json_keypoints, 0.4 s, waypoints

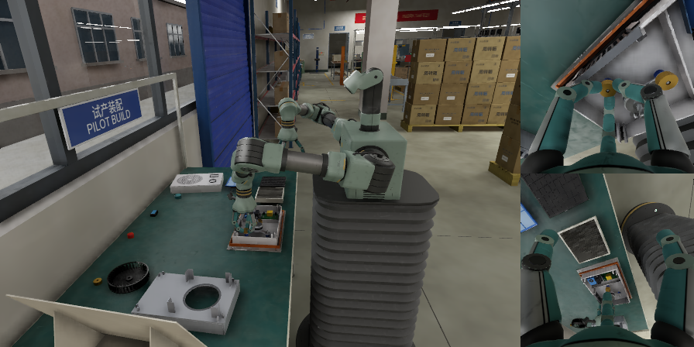R 325 -344 1044, 1 1 -100, -63 78 0, 142, tips 0 -82 147, 71 41 146, -71 41 146. L 478 21 861, 1 0 -100, -18 -98 -1, 18, tips 0 17 146, 11 -11 146, -18 -6 147. Base. Camera 257 1143 1545, 13 -92 -36, -99 -12 -3
{"right": {"points": [323.9, -344.7, 1163.7, 375.6, -407.1, 1043.6, 273.5, -281.1, 1043.8], "thumb": [0.0, -81.9, 146.7], "index": [71.0, 41.0, 146.3], "middle": [-71.3, 41.2, 146.3]}, "left": {"points": [477.4, 20.2, 981.3, 475.1, 1.9, 861.2, 481.8, 39.3, 861.4], "thumb": [0.0, 17.1, 146.5], "index": [11.0, -10.7, 146.1], "middle": [-17.6, -5.9, 146.6]}, "base": [0.0, 0.0, 0.000]}

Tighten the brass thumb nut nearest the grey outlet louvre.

{"right": {"points": [324.0, -344.5, 1163.8, 375.7, -406.9, 1043.7, 273.6, -280.9, 1043.8], "thumb": [0.0, -82.0, 146.3], "index": [71.1, 41.2, 146.2], "middle": [-71.2, 41.3, 146.4]}, "left": {"points": [477.6, 20.8, 981.1, 474.7, 1.6, 861.1, 482.2, 40.5, 861.2], "thumb": [-2.0, -9.2, 130.6], "index": [-11.1, 17.7, 122.1], "middle": [22.3, 1.6, 120.7]}, "base": [0.1, 0.1, 0.000]}
